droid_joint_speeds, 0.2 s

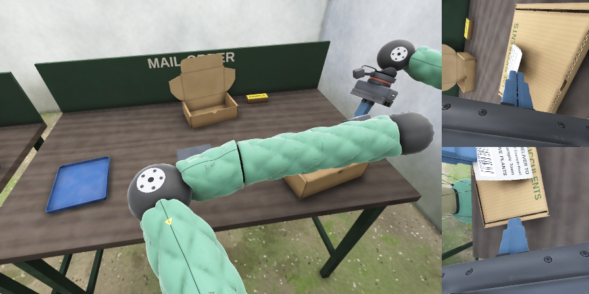R joints 98 45 -86 91 121 -91 -49, 806 -196 974, -22 39 -89, 97 16 -17, 0. L joints 95 23 -83 117 52 -100 6, 732 -77 973, 71 3 -70, -70 -11 -71, 0. Torso joints 470. Base. Camera 313 349 1416, 73 -14 -67, -22 -98 -3

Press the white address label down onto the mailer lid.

[0.01, -0.20, -0.08, 0.05, -0.01, 0.19, 0.17, 1.00, -0.08, -0.01, -0.08, 0.12, -0.10, -0.03, 0.14, 1.00, 0.003, 0.000, 0.000, 0.00]
